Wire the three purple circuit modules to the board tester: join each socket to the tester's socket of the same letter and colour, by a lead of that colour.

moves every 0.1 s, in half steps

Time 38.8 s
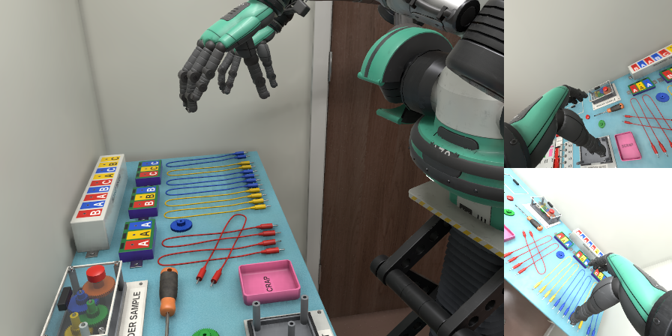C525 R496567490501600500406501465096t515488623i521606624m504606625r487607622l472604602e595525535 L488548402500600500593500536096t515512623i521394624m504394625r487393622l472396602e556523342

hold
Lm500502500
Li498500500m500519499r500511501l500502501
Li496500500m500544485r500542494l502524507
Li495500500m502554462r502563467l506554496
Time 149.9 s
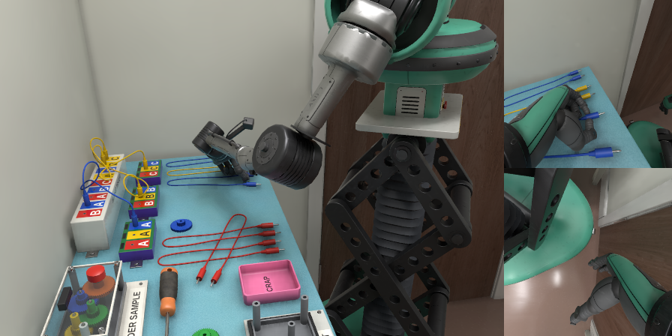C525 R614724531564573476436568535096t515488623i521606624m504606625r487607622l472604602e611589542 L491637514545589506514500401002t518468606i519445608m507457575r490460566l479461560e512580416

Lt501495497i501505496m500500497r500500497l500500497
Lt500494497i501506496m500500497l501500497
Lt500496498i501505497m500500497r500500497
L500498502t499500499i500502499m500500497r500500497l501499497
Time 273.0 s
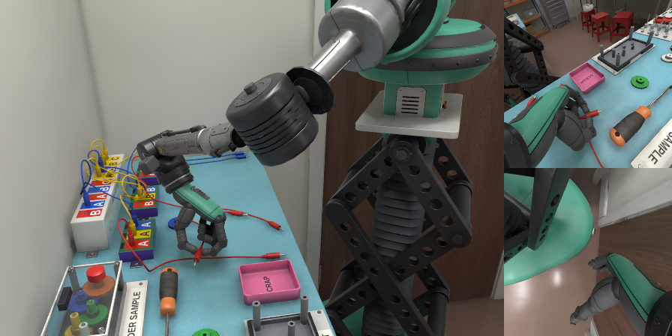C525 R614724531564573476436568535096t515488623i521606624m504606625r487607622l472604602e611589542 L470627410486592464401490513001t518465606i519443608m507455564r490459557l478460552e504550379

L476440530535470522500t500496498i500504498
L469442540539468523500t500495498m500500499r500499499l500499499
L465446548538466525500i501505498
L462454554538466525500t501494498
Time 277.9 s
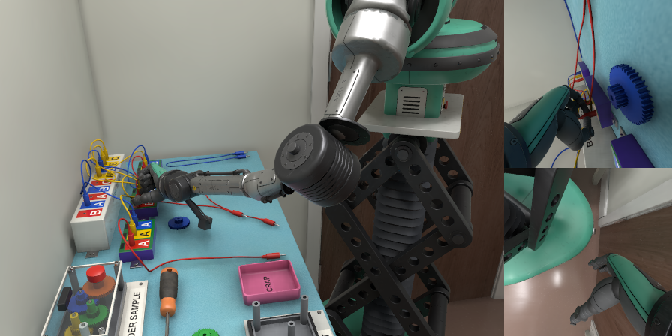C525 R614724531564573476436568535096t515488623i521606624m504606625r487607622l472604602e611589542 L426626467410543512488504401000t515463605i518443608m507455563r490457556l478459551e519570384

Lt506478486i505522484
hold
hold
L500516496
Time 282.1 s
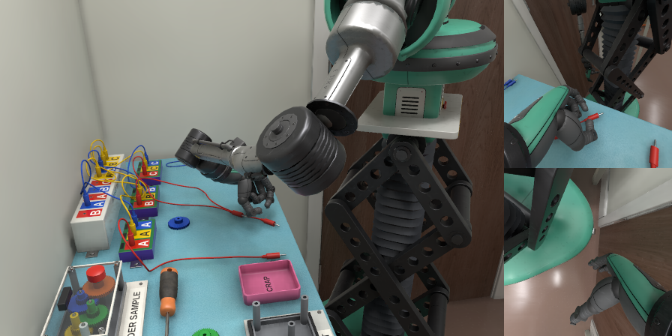C525 R614724530564573476436568535096t515488623i521606624m504606625r487607622l472604602e611589542 L502628450535590474441499419009t518470606i518436608m506456574r490460566l479461560e513563381

hold
L500506500
hold
L500500500500500500500
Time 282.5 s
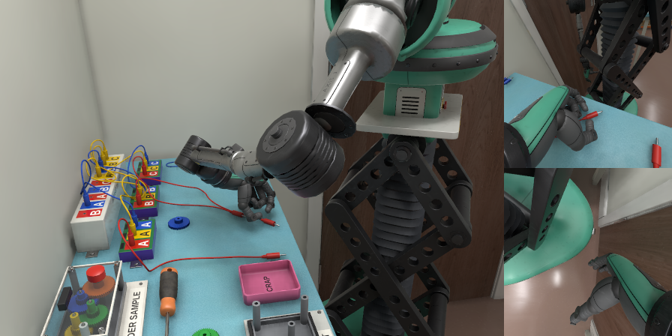C525 R614724531564573476436568535096t515488623i521606624m504606625r487607622l472604602e611589542 L502631450536589473440500420009t518470606i518436608m506456574r490460566l479461560e513564382

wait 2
L504506504
L506516506500498500500
L506524506
L506526506500498500500
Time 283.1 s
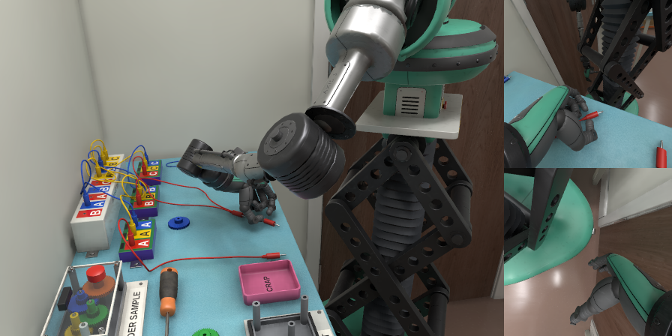C525 R614724531564573476436568535096t515488623i521606624m504606625r487607622l472604602e611589542 L503634451537589473441500419009t518470606i518436608m506456574r490460566l479461560e514565383

L504522504
L502514502
hold
L500502500
hold
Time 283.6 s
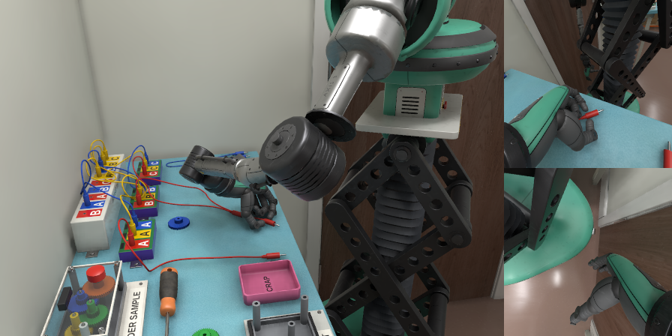C525 R614724531564573476436568535096t515488623i521606624m504606625r487607622l472604602e611589542 L503637452537589473441500419009t518470606i518436608m506456574r490460566l479461560e514567384

hold
Lt499495500i500505500
hold
Li501505500
Lt500498500i501505500
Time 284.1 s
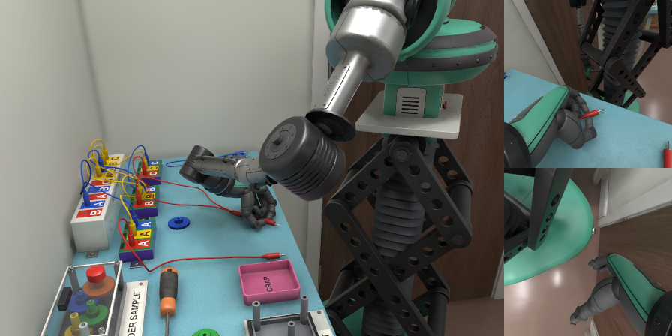C525 R614724531564573476436568535096t515488623i521606624m504606625r487607622l472604602e611589542 L503637452537589473441500419002t518466606i518441608m506456574r490460566l479461560e514567384

Li501505500
Lt500501499i500501499
Lt500498498i500503498m500500498r500500498l500500498
Lt500495497i500505497m500500497r500500497
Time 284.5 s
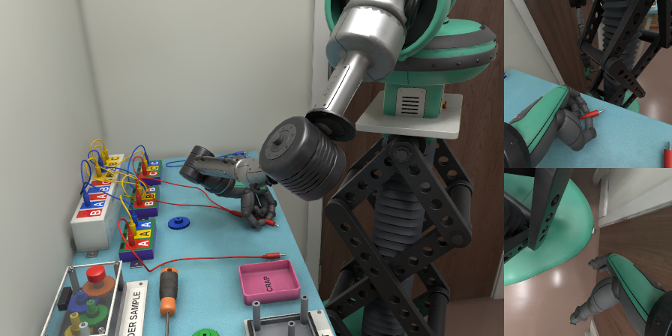C525 R614724531564573476436568535096t515488623i521606624m504606625r487607622l472604602e611589542 L503637452537589473441500419001t518466605i519443607m506456573r490460565l479461559e514567384

Lt500497499i500502499m500500497l501500497
Lt500497499i500503499m500500497r500500497
Lt500498500m500500497r500500497l501500498
Lt500497499m500500497r500500497l500500498
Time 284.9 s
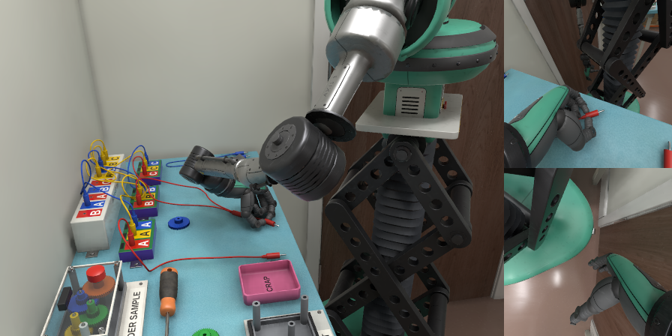C525 R614724531564573476436568535096t515488623i521606624m504606625r487607622l472604602e611589542 L503637452537589473441500419001t518465606i519443607m506456569r491460561l479461556e514567384

Li501504499m500500497r500500497l500500498
L500496500t501495498i501505498m500500497l500500498
L500484500500498502500t501494498m500500497r499499498l500499498
L498466498504496506500t501495498m500500497r499499498l500499498
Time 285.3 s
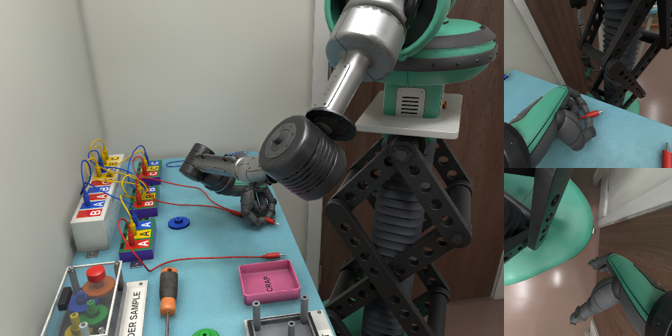C525 R614724531564573476436568535096t515488623i521606624m504606625r487607622l472604602e611589542 L503635452536590474442499418000t518465606i519443608m506456565r490460558l479460553e514566384

L494446498507496514500t500498499i500503499m500499498
L480426493510494525500i500502499m500499500r500498499l500499499
L465410490514490533500m500500501r500498500l500499500
L443404486515488539500m500500502
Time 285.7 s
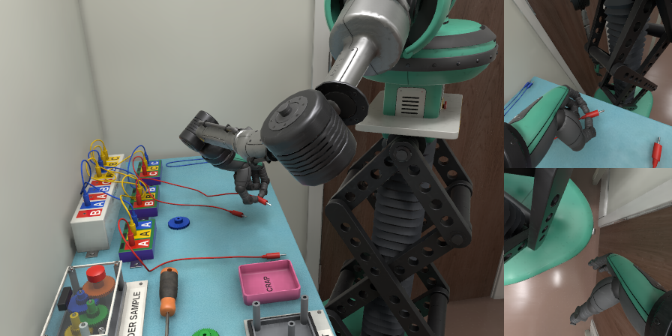C525 R614724531564573476436568535096t515488623i521606624m504606625r487607622l472604602e611589542 L497619451518597483447495415001t518465606i518443608m506455564r490458557l478459552e515555373

L423406483517486543500t500497499i501504498m500500501
L405416480519486545500t500496498m500500499
L395428479521488547500i501505497r500499499l500500499
L389442481521488547500t501495498i501506497e478330497
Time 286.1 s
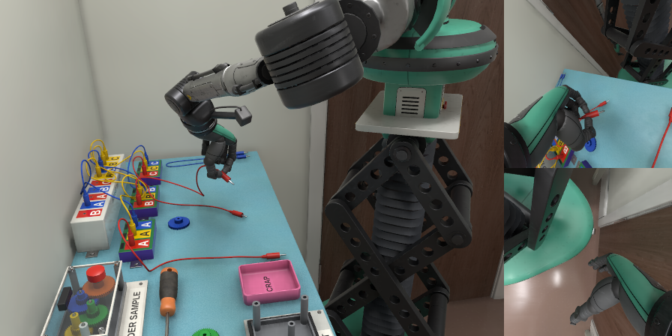C525 R614724530564573476436568536096t515488623i521606624m504606625r487607622l472604602e611589542 L476602447486599497458491410001t517465606i519444608m506455564r490457557l478459552e513527363

Re498500498 L383454482521486547500t501494498m500500499e486368507
L373462478521484549500r500500499e504430502
L373472476521486549500t501493497i501507497e508482499
L371478476521486549500
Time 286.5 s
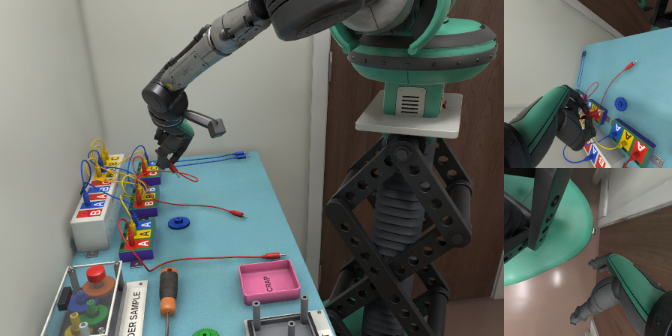C525 R614724531564573476436568535096t515488623i521606624m504606625r487607622l472604602e611589542 L449594443452588508470493405000t518465606i519444608m506455563r490457556l478459551e512509364

L373490478521486547500
L371498480519486549500
L371508482519486549500
L381522486519486547500
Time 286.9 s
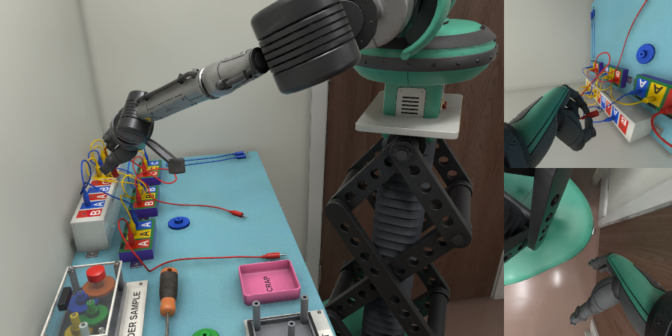C525 R614724531564573476436568535096t515488623i521606624m504606625r487607622l472604602e611589542 L421593439425564513482498402000t518465606i519444608m506455563r490457556l478459551e512523364

L396536489517488541500e508648529
L424550491514490533500e523656542
L456556493510492525500
L482550497507494516500
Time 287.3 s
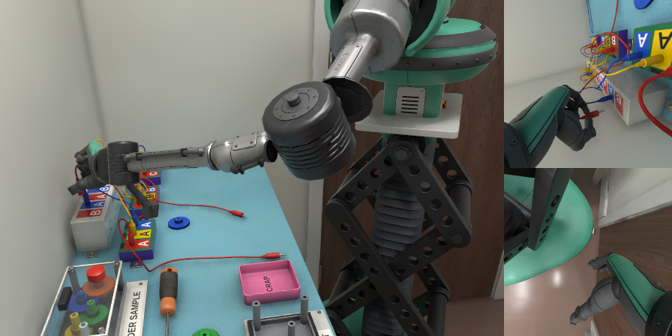C525 R614724530564573476436568535096t515488623i521606624m504606625r487607622l472604602e611589542 L406602437412545513488504401000t518465606i519444608m506455563r490457556l478459551e515551371

L498538500503496510500
L502522502t501494498i501506497e515536517
Lt501496499i501504498e507518509
Lt500497499m500500501r500500501
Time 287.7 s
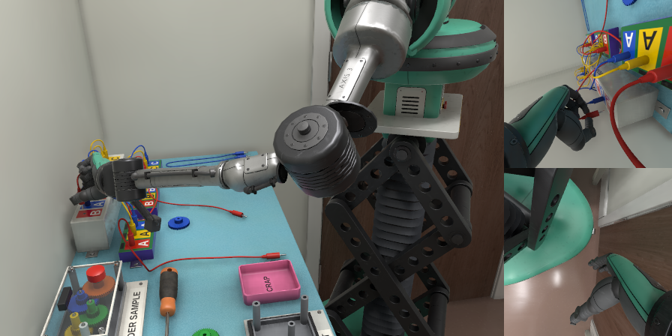C525 R614724531564573476436568535096t515488623i521606624m504606625r487607622l472604602e611589542 L406606437410543512489505401001t518465606i519444608m506455563r490457556l478459551e518560375

Lm500500502l501500501
Lr500501502
Ll501500501
L500500500
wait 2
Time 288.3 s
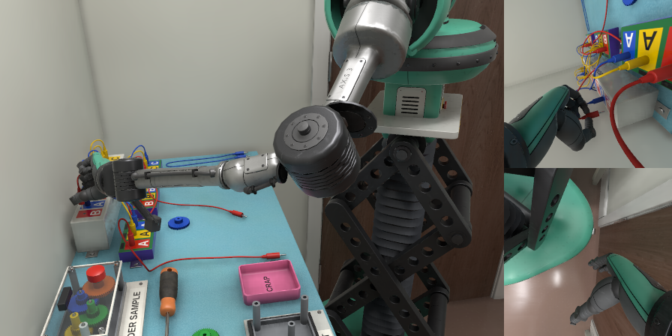C525 R614724531564573476436568535096t515488623i521606624m504606625r487607622l472604602e611589542 L406606437410543512489505401001t517466607i519444608m506456565r490458558l479459552e518561375

L500504500
L502508500
L502508500
L500508500
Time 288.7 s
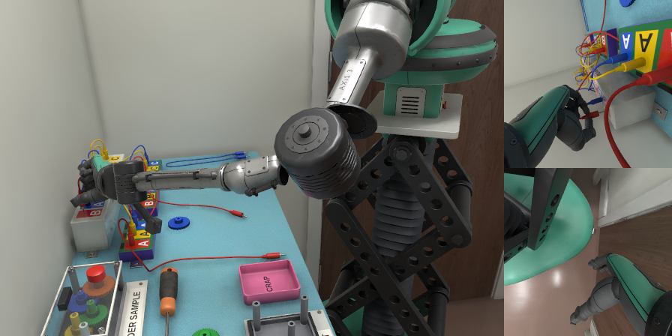C525 R614724531564573476436568535096t515488623i521606624m504606625r487607622l472604602e611589542 L406607437410543512489505401001t517466607i519444608m506456565r490458558l479459552e519562376

L500508500
L500510500
hold
L500502500
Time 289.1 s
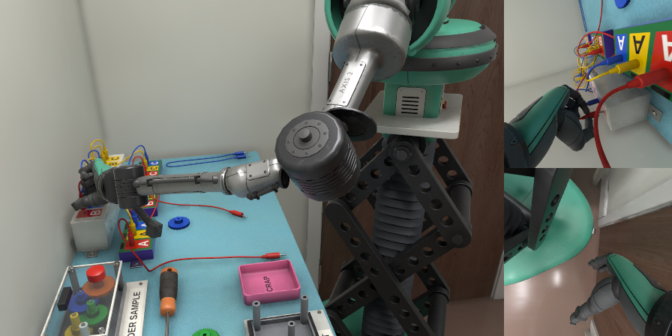C525 R614724530564573476436568535096t515488623i521606624m504606625r487607622l472604602e611589542 L406609437410543512489505401001t517466607i519444608m506456565r490458558l479459552e519563377

hold
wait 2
L500506498t501493497i501506497m500500501r500500501l500501501
L500514498t501489495i501510495r499500500
L500518498t502488494i502511494m500500499r499499499l500500499
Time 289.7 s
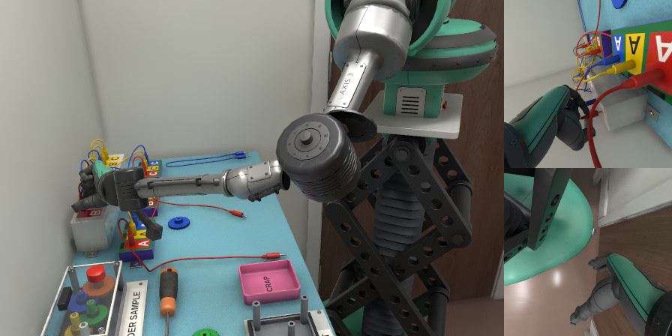C525 R614724531564573476436568535096t515488623i521606624m504606625r487607622l472604602e611589542 L406611437410542512489505401000t517465606i518444608m506456566r490458559l478460553e519564378

L498520498t502486493i503514492r500499498
L498522498t503484491i504516490m500500498r500499498
L500526496t503482489i503518488l500499499e507522518
L500528496t504480487i505520486
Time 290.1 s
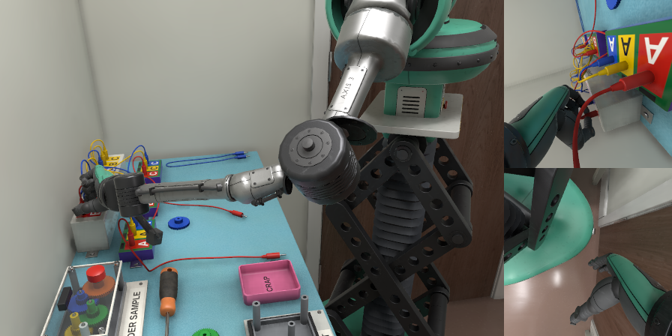C525 R614724531564573476436568535096t515488623i521606624m504606625r487607622l472604602e611589542 L406613437410542513488505401000t516464606i518444608m506456563r490457557l478458551e520567380

L500528496t504478486i505522484m500499499
L500528496t505477485i505523483r500500499
hold
hold
L500518498
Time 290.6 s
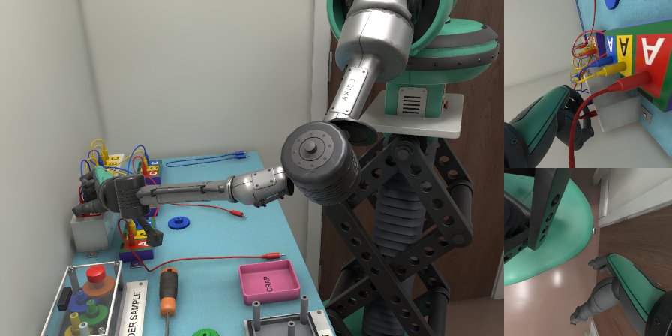C525 R614724531564573476436568535096t515488623i521606624m504606625r487607622l472604602e611589542 L406613437410542513489505401000t515463605i518443608m506455563r490457556l478458551e520568382

L500510500
L500502500
L500496500
L500496500
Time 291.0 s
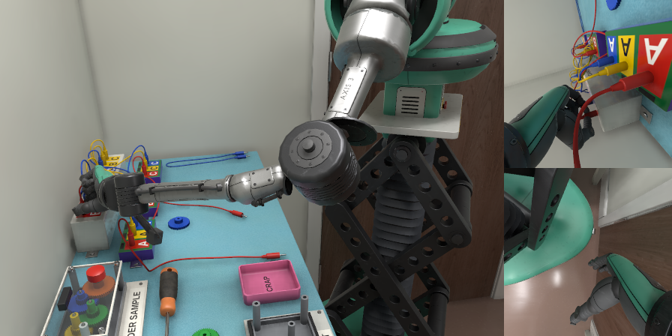C525 R614724531564573476436568535096t515488623i521606624m504606625r487607622l472604602e611589542 L406613437410543512489505401000t516463606i519443609m506455563r490457556l478458551e520567380

hold
Lt504480487i504521485r500499499l500500499
Lt503484491i503517489m500500498r500499498l500499499
Lt502489494i502513492
L500498500m500500499e505510508
Lt503487493i502514491m500500501r500500501l501501500e513524519
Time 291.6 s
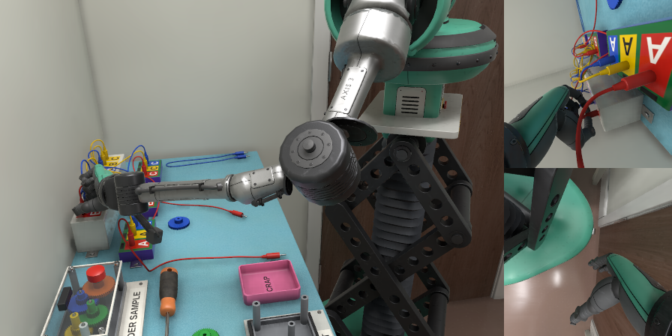C525 R614724531564573476436568535096t515488623i521606624m504606625r487607622l472604602e611589542 L406612437410542512489505401000t517464606i521443609m506455561r490456554l478457550e521568381

Lt502485491i501516489l501501501e516532525
Lt502485492i502516490e516534529
Lt502488494i502513493e516532533
Lt502494500i501507499m500501502r500501501l500500501
